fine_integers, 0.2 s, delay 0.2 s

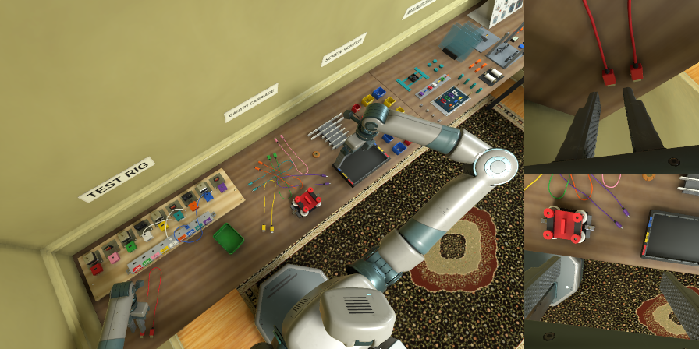R 439 -459 404, 0 0 -100, 0 -100 0, 128. L 428 635 65, -43 35 -83, -63 -78 0, 30. Base. Camera 245 124 1353, 32 -24 -92, -59 -81 0
43852,-45879,40362,31412,34,-57,12800,42832,63490,6451,-26696,9450,8112,2990,0,0,0

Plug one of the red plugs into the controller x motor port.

43844,-45886,40364,31424,34,-72,12800,42528,63921,4577,-26973,8937,8205,2990,3,-3,3
